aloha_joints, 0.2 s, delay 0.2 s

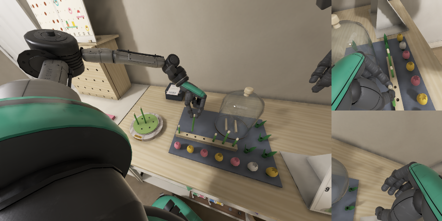R joints 98 28 -65 96 -122 97 -122, 565 -55 318, 0 0 -100, 100 0 0, 30, tips 15 24 125, 21 69 126, 4 70 125, -12 70 122, -28 72 109. L joints -42 113 37 107 148 -54 -41, 415 199 163, -39 -24 -89, -52 85 0, 0, tips 15 -37 124, 16 -54 125, 6 -45 63, -10 -42 56, -22 -41 51. Torso joints 227. Base. Head 42 38. Camera 127 57 501, 49 53 -69, 66 -74 -10
[-0.727, 1.976, 0.641, 1.873, 2.577, -0.948, -0.710, 0.00, 0.015, -0.037, 0.124, 0.016, -0.054, 0.125, 0.006, -0.045, 0.063, -0.010, -0.042, 0.056, -0.022, -0.041, 0.051, 1.710, 0.489, -1.136, 1.670, -2.129, 1.700, -2.125, 0.31, 0.015, 0.024, 0.125, 0.021, 0.069, 0.126, 0.004, 0.070, 0.125, -0.012, 0.070, 0.122, -0.028, 0.072, 0.109, 0.227, 0.000, 0.000, 0.000, 0.733, 0.665]

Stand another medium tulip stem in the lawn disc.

[-0.645, 1.810, 0.607, 1.698, 2.519, -1.143, -0.746, 0.00, 0.017, -0.051, 0.119, 0.019, -0.040, 0.120, 0.006, -0.045, 0.063, -0.010, -0.043, 0.056, -0.021, -0.041, 0.052, 1.709, 0.489, -1.136, 1.671, -2.129, 1.701, -2.124, 0.31, 0.015, 0.024, 0.125, 0.021, 0.069, 0.126, 0.004, 0.069, 0.125, -0.012, 0.070, 0.122, -0.028, 0.072, 0.109, 0.227, 0.000, 0.000, 0.000, 0.732, 0.665]
